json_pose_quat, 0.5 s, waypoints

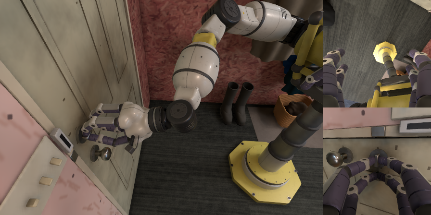R 1132 -307 1096, 78 -55 -29, 24 -16 96, 4, tips 30 -16 235, 29 14 234, -29 9 233, -29 -9 233. L 455 111 1231, 0 0 -100, -21 -98 0, 202, tips 29 117 235, 29 -117 234, -29 -117 234, -29 117 234. Camera 1078 154 1620, -30 -60 -74, -88 48 -3
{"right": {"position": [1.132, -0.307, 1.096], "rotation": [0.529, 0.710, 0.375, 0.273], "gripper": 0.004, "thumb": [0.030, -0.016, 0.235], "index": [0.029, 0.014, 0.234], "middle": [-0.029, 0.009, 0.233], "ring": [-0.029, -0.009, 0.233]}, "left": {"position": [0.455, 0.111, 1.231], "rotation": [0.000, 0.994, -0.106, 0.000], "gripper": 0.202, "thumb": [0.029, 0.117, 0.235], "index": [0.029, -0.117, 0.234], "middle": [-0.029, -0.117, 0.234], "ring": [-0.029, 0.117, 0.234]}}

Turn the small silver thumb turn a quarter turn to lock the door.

{"right": {"position": [1.134, -0.309, 1.104], "rotation": [0.561, 0.651, 0.470, 0.203], "gripper": 0.000, "thumb": [0.030, 0.014, 0.220], "index": [0.029, -0.025, 0.213], "middle": [-0.029, -0.026, 0.212], "ring": [-0.029, 0.027, 0.212]}, "left": {"position": [0.454, 0.111, 1.231]}}
